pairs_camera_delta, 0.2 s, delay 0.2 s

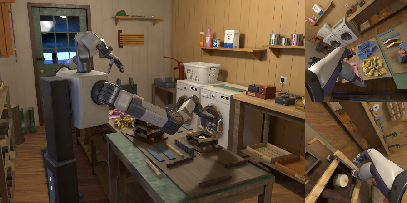R 349 183 1731, 12 99 1, 90 -12 42, 13, tips 15 32 124, 24 60 125, 6 60 125, -10 42 56, -22 41 51. L -268 -219 2005, 0 97 23, -77 15 -62, 96, tips 15 12 123, 21 -106 124, 4 -106 125, -13 -107 122, -28 -104 102. Base. Camera 685, 0 -97 -23

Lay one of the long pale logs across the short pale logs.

R: position x=+0 y=+7 z=+2 rotation rx=-0.2 ry=-0.2 rz=-0.4 grip=-13 thumb thumb_x=+1 thumb_y=+14 thumb_z=-5 index index_x=-1 index_y=-7 index_z=-2 middle middle_x=+0 middle_y=-7 middle_z=-3 ring ring_x=+0 ring_y=+0 ring_z=+0 little little_x=+1 little_y=+0 little_z=+1 | L: position x=+0 y=+0 z=+0 | base forward=+0 left=+0 turn_left=+0.0
